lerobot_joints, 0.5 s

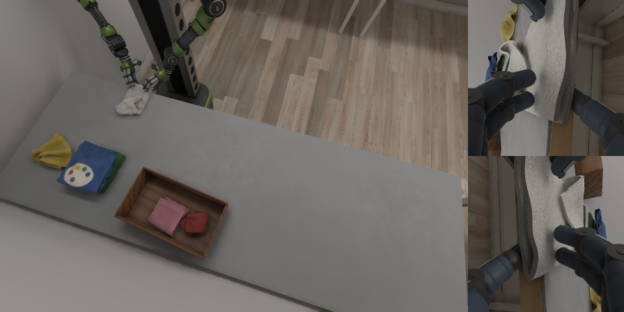R joints -54 -35 90 -16 -20 40, 281 -44 788, 81 53 -26, 31 0 95, 17, tips 0 -19 146, 12 16 147, -12 16 147. L joints -51 -36 90 -11 -20 33, 282 47 788, 81 -53 -26, -31 0 -95, 20, tips 0 19 146, 12 -18 147, -12 -18 147. Torso joints 727. Base. Camera 894 734 1835, -33 -9 -94, -28 96 1
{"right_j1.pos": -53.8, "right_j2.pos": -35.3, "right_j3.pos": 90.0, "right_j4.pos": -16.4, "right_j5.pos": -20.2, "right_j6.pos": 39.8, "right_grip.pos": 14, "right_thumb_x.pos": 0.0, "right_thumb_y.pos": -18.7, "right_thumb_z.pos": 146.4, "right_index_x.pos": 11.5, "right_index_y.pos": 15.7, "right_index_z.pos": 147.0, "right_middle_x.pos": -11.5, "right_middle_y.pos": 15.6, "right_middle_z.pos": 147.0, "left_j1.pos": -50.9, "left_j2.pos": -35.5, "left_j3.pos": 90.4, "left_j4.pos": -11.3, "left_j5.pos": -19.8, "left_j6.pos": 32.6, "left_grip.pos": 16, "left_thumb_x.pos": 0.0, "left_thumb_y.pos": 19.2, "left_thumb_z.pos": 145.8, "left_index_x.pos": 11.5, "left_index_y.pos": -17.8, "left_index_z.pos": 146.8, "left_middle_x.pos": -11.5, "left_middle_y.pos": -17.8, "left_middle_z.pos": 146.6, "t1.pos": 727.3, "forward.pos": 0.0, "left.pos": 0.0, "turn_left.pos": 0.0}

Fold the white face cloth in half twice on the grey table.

{"right_j1.pos": -53.5, "right_j2.pos": -35.2, "right_j3.pos": 90.0, "right_j4.pos": -16.4, "right_j5.pos": -20.1, "right_j6.pos": 39.5, "right_grip.pos": 0, "right_thumb_x.pos": 0.0, "right_thumb_y.pos": -7.7, "right_thumb_z.pos": 145.6, "right_index_x.pos": 11.5, "right_index_y.pos": 5.3, "right_index_z.pos": 146.8, "right_middle_x.pos": -11.5, "right_middle_y.pos": 5.4, "right_middle_z.pos": 146.6, "left_j1.pos": -50.9, "left_j2.pos": -35.5, "left_j3.pos": 90.4, "left_j4.pos": -11.2, "left_j5.pos": -19.8, "left_j6.pos": 32.5, "left_grip.pos": 2, "left_thumb_x.pos": 0.0, "left_thumb_y.pos": 9.5, "left_thumb_z.pos": 145.4, "left_index_x.pos": 11.5, "left_index_y.pos": -7.7, "left_index_z.pos": 146.8, "left_middle_x.pos": -11.5, "left_middle_y.pos": -9.0, "left_middle_z.pos": 146.7, "t1.pos": 727.4, "forward.pos": -0.1, "left.pos": 0.0, "turn_left.pos": 0.0}
